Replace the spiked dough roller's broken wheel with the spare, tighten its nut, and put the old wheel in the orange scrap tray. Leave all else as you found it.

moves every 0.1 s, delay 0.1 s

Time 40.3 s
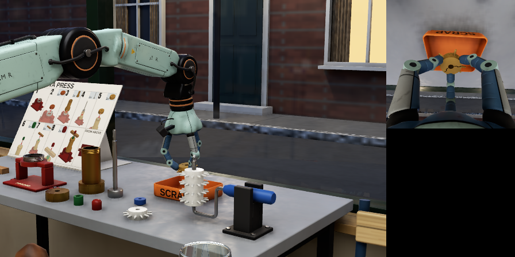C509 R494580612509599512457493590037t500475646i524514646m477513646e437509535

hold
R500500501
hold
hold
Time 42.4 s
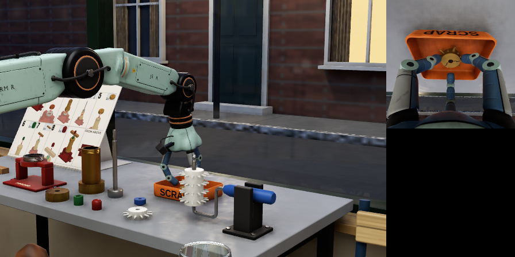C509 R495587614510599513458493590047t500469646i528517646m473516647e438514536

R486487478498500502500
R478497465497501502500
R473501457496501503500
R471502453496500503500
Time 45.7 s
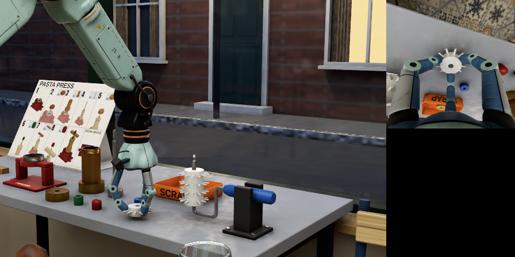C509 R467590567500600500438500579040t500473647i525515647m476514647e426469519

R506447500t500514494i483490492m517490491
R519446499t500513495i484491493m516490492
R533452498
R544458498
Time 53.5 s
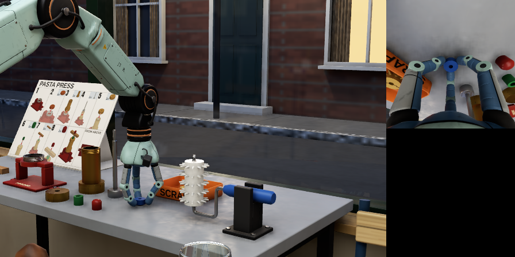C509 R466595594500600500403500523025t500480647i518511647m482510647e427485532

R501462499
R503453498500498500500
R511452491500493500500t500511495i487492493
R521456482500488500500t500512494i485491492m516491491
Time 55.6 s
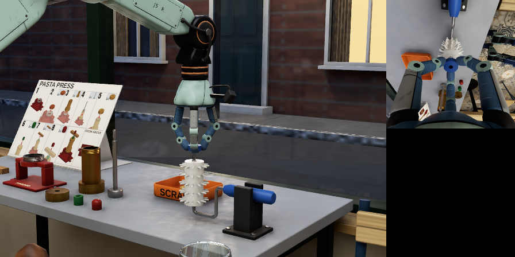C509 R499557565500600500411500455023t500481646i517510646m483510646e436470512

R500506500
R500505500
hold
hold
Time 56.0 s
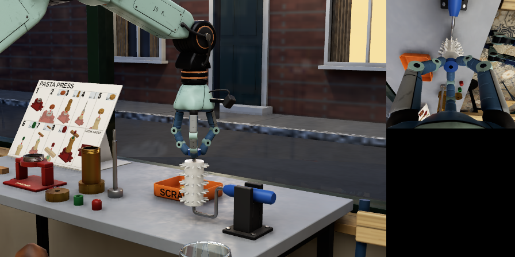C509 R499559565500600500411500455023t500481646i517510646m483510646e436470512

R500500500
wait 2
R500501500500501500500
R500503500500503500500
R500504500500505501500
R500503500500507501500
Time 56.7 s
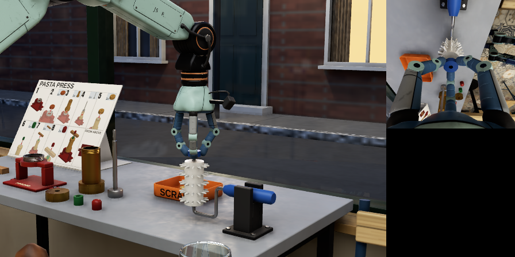C509 R499560565500600500410501457023t500481646i517510646m483510646e436470512

R500502500500514500500
R500501500500522500500
R500501500500532500500
R500501500500542500500
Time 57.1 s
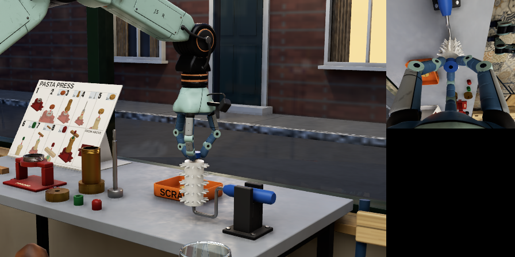C509 R499561565500600500402500482023t500481646i518510646m483510646e436471512

R500501500500550500500t500512495i484491492m515490492
R500501500500555500500
R500501500500558501500
R500501500501559501500
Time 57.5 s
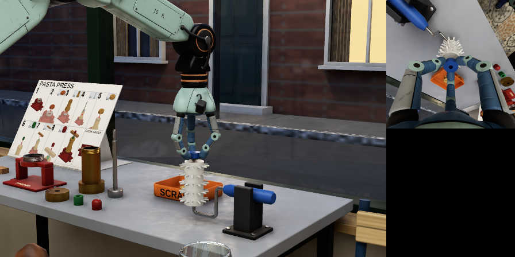C509 R499561565501600500411501546023t500481646i518510646m483510646e436471512

R500501500501558500500
R500501500500558500500
R500501500500559501500
R500501500500558501500
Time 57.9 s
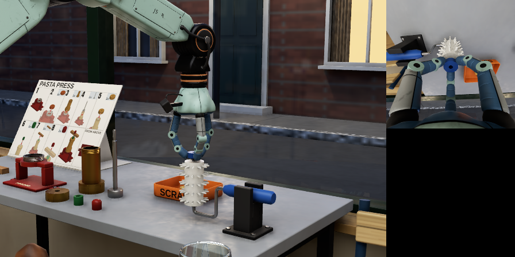C509 R499561565501600500479500598023t500480646i518510646m483510646e436471512

R500501500500559500500
R500501500500558500500
R500501500501558500500
R500501500501558500500i484492491m514490492
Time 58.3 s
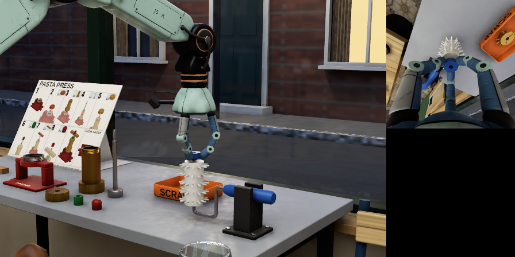C509 R499561565500600499570500571023t500480646i518510646m483510646e436471512

R500501500501559501500
R500501500500558501500
R500501500500558500500
R500501500500558500500
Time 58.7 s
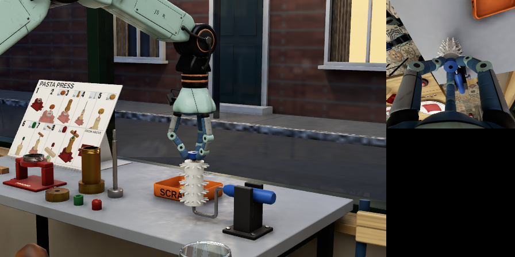C509 R499561565500600499600500491023t500480646i517510646m483510646e436471513

R500501500501558500500
R501501500501559500500
R500501500500558500500
R500501500500558501500
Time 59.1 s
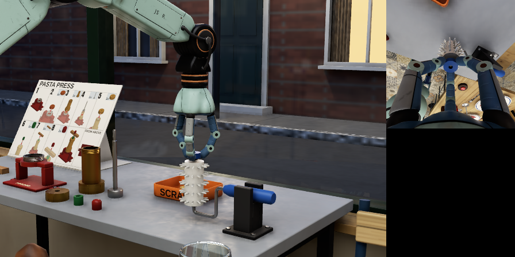C509 R499561565500600500566500425023t500480646i517510646m483509646e436471512

R500501500500558500500
R500501500500558500500
R500501500500559500500
R501501500500555500500
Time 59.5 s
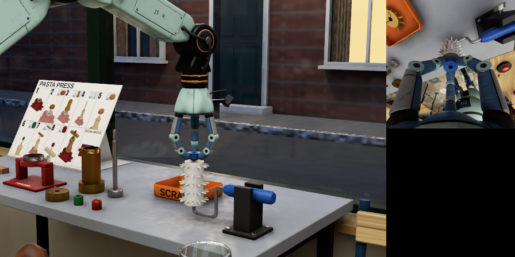C509 R499561565500600500474500403023t500480646i517510646m483509646e436471512

R500501500500534500500
hold
R500501500500502500500
hold
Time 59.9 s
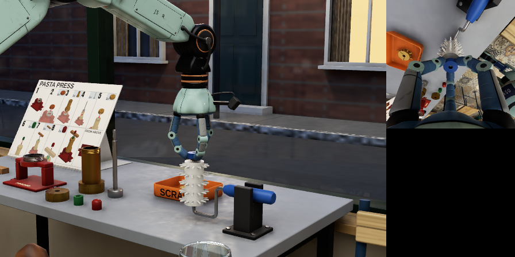C509 R499561565500600500437500422023t500480646i517510646m483509646e436471512

hold
R500500500500497500500t500510496i489494495m512493495
R500500500500494500500t500503499i496498499m504497499
R500499500500485500500t500499500i501500500m499501500
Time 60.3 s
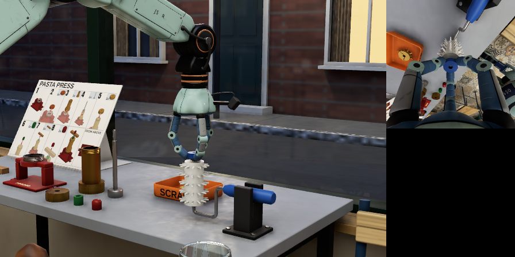C509 R499561565500600501439500421024t500480646i517510646m482509646e436471512

R500499500500474500500t500497500i503501500m498502500
R500499500500460500500t500495500i504502500m496503500
R500499500500449499500
R500500500500444499500
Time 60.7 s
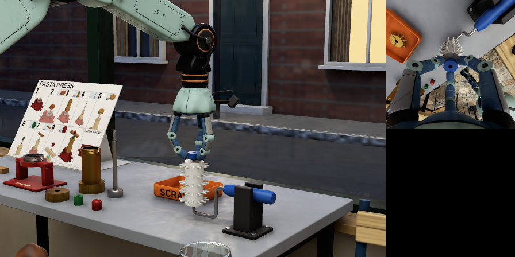C509 R499561565499600500481500402031t500476647i520512646m479511646e436471512

R500500500499443499500t500498500i502501500m499501500
R500500500499442500500m499501500
R500500500500442500500
R501500500500443500500i501500500m499501500
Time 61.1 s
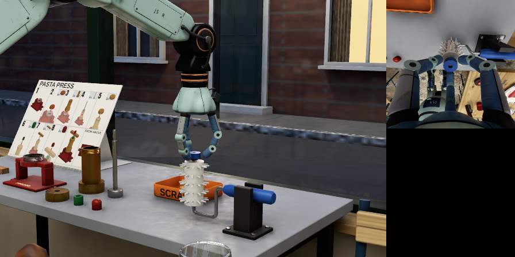C509 R499561565500600500554500416036t500474647i522513646m477512647e436471512

R500500500500443500500
R500500500500443500500
R500500500500444499500
R500500500500444499500
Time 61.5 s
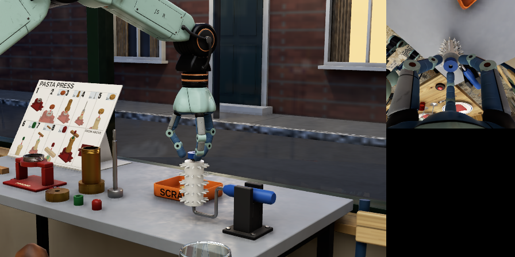C509 R499560565500600500600500497037t500473647i523513646m477513647e436471512

R500500500500443500500
R500500500499442500500
R500500500499442500500
R500500501500443500500
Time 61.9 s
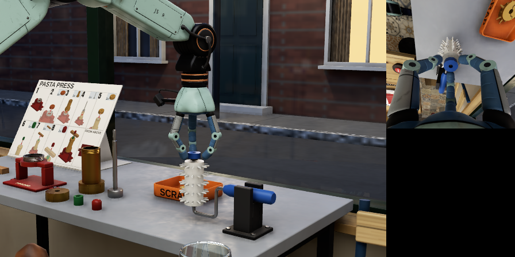C509 R499561565500600499567500574037t500473647i523513646m477513647e436471512

R500500500500443500500
R500500500500443499500
R500500500500444499500
R500500500500443500500
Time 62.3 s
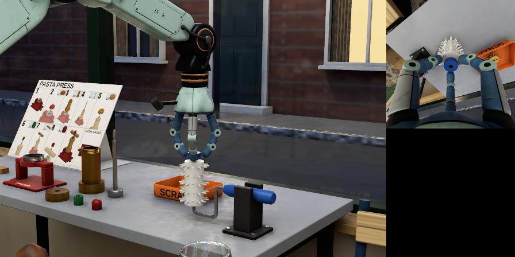C509 R499560565500600500499500600037t500473647i523513646m477513647e436471512

R500500500500443500500
R500500500500442499500
R500500500500443499500
R500500500499442499500
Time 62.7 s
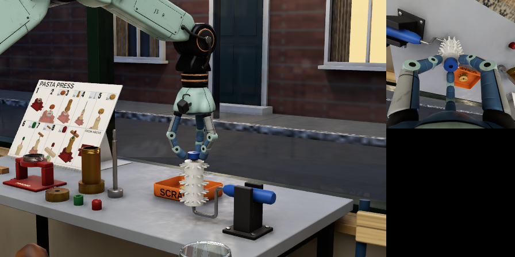C509 R499561565500600501416500555037t500473647i523513646m477513647e436471512

R500500500499443499500
R500500500500443500500
R500500500500446500500
R500500500500466500500
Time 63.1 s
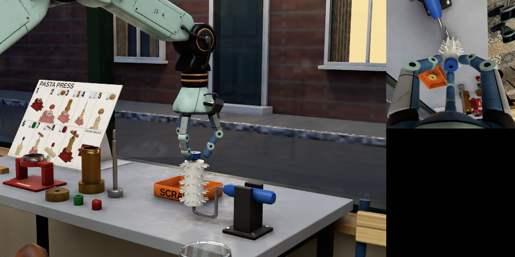C509 R499560565500600500404500473037t500473647i523513646m477513647e436471512

R500500500500488500500
hold
hold
R500500500500502500500t500505500i496498500m504498500
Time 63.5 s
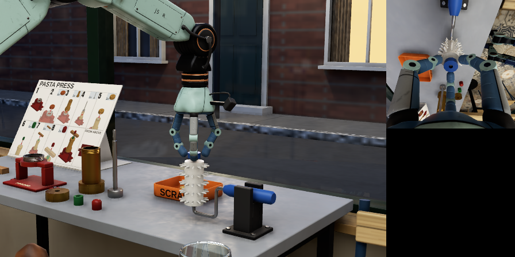C509 R499560565500600500411500454037t500473647i523513646m477513647e436471512

R500500500500503500500
R500500500500504500500t500505500m504498500
R500500500500505500500t500505500i496498500m505498500
R500500500500508500500t500505500i496498500m504498500
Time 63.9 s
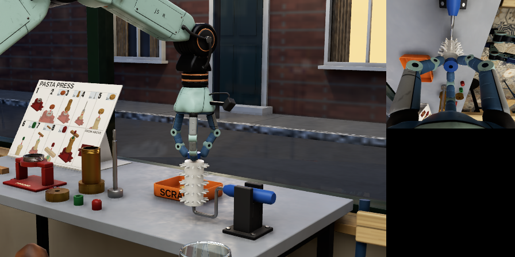C509 R499560565500600500409500458029t500478647i519511646m480511647e436471512

R500500500500514500500t500501500m502499500
R499501500500532500500t500505498i495497498m506496497
R499501500500549500500t500509495i489494494m512492493
R500500500500557500500t500514493i483491491m516489491
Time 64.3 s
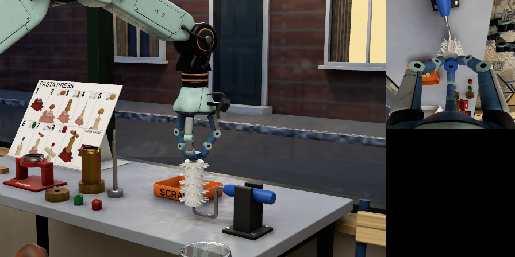C509 R499561565500600500400500494025t500480647i518510647m482511647e436471512

R500500500500558501500i484492492
R500500500500557501500
R500500500500558500500
R500500500500558500500
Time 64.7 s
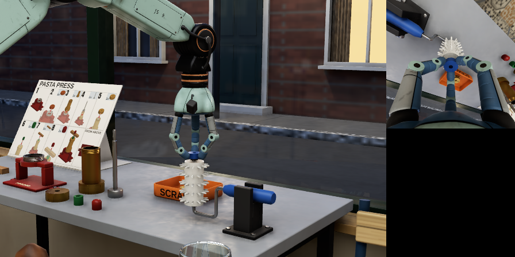C509 R499561565500600500423500564024t500481646i518510646m483510646e436471512

R500500500501559500500
R500500500501559500500
R500500500500559501500
R500500501500558501500
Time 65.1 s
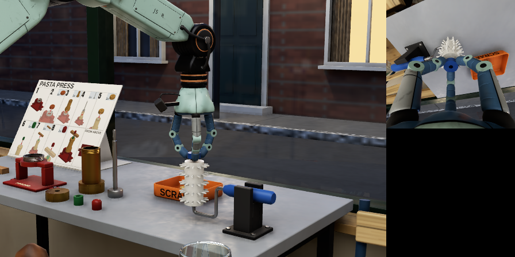C509 R499561565501600500501500600024t500481646i518510646m483510646e436470512

R500500501500559500500
R500500500501557500500
R501500500501558500500
R501500500500558501500
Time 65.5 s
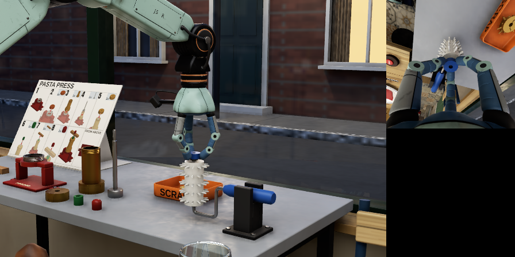C509 R499561565500600500584500555024t500481646i518510646m483510646e436471512

R501500500500558501500
R501500500500558500500
R500500500500558500500
R500500500501559500500
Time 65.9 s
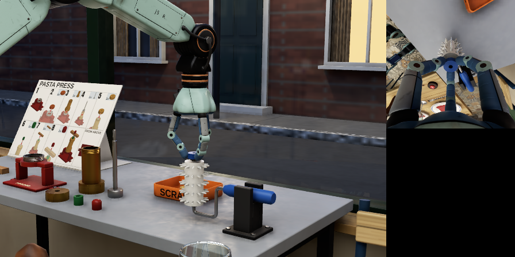C509 R499561565499600499598500481024t500480646i518509646m483510646e436471513

R501500500501559500500
R501500500500558500500
R500500500500558500500
R500500500500558500500
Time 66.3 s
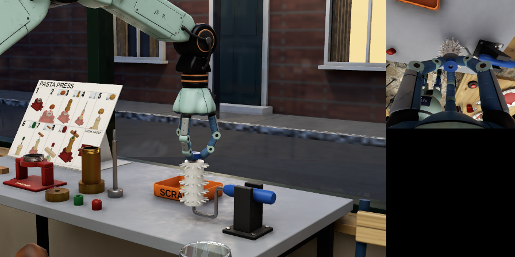C509 R499561565500600500548500412023t500480646i517510646m483510646e436471512

R500500500500559501500
R500500500500558501500
R500500500500554500500
R500500500500534500500
